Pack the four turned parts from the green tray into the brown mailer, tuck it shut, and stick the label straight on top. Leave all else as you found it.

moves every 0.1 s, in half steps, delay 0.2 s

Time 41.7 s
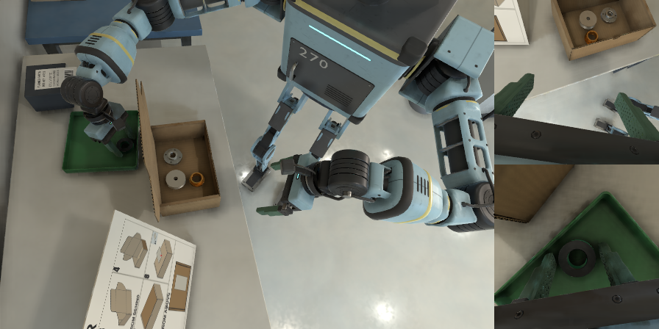C563 R434712363530595487461499408059e454648438 L532668317447583518532500595110e636639299

R500500500500500500475
hold
hold
R500500500
R500494500
R500466500
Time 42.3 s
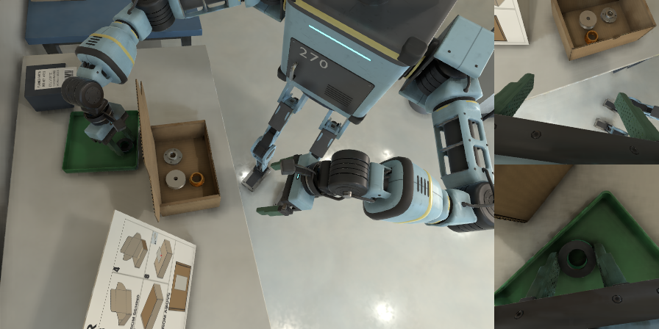C563 R434713363529595486461499408047e454648438 L532668317447583518532500595110e636639299

R500434500
R500418500
R499424502
R500452500
hold
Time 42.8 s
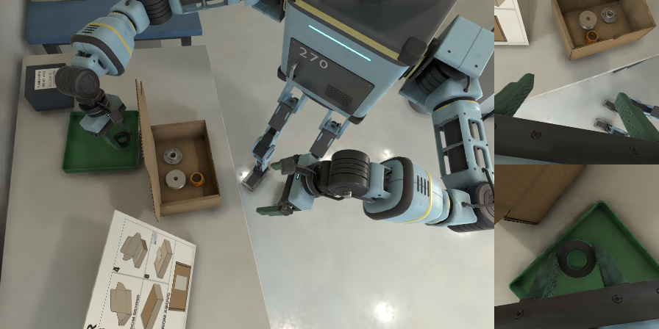C563 R434701363529595486461499408047e452644439 L532668317447583518532500595110e636639299

R500500500
hold
R499498506502504501500
R495492543506522501500e493486548
R488484582510540503500
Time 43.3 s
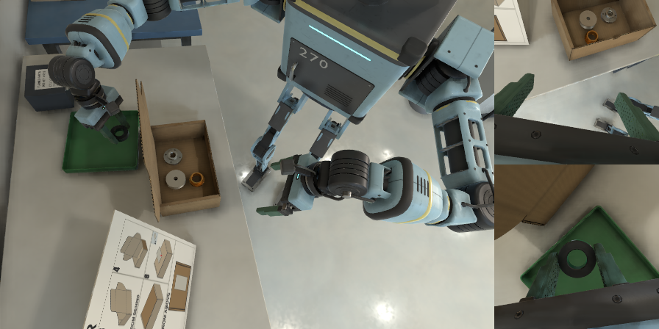C563 R434695363529595487461499408047e452642440 L532668317447583518532500595110e636639299

R487478602510548503500
R489480603510550503500
R494480596512550502500
R504482590512550502500
R520484578510550503500
